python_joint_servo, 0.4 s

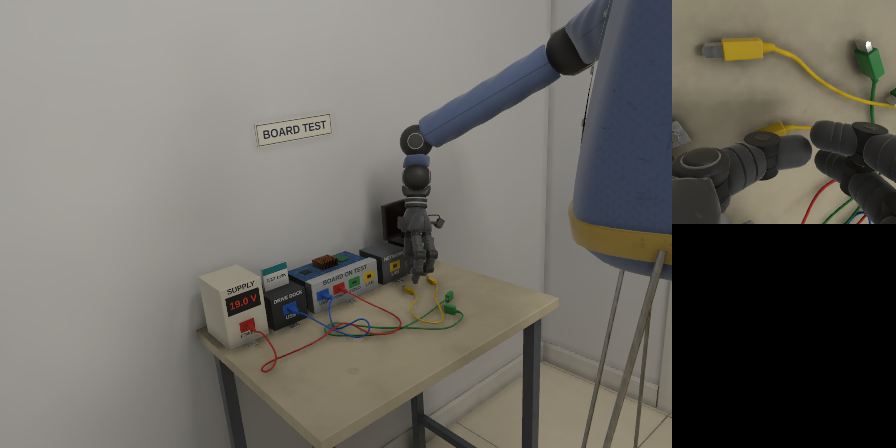R joints 67 59 -96 86 -61 11 -28, 682 -436 50, -12 35 -93, -78 54 30, 1, tips 0 8 164, 15 27 160, -15 36 178. Torso joints 915. Base. Camera 52 648 585, 60 -74 -29, -79 -61 -10
arm.servo_j([1.166, 1.027, -1.673, 1.493, -1.061, 0.197, -0.496])
arm.gripper.move(0.001)
arm.move_thumb(0.000, 0.008, 0.164)
arm.move_index(0.015, 0.027, 0.160)
arm.move_middle(-0.015, 0.036, 0.178)
torso.move(0.915)
base.move(0.000, 0.000, 0.000)

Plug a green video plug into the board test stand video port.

arm.servo_j([0.956, 1.249, -1.593, 1.659, -0.546, 0.348, -0.326])
arm.move_middle(-0.015, 0.037, 0.179)
base.move(0.000, 0.000, 0.001)
